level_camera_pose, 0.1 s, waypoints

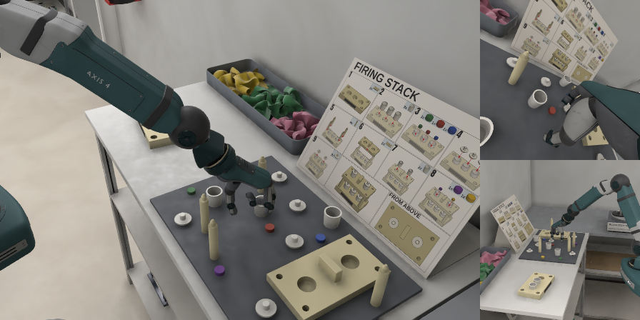R 22 622 688, 0 100 0, 100 0 2, 36, tips 15 12 124, 15 82 126, 6 44 74. Base. Camera 688, 0 59 81, 100 0 0
R506656422500600500600500502036t500500500i500500500m500500500 B500500500

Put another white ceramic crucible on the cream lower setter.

B499500500
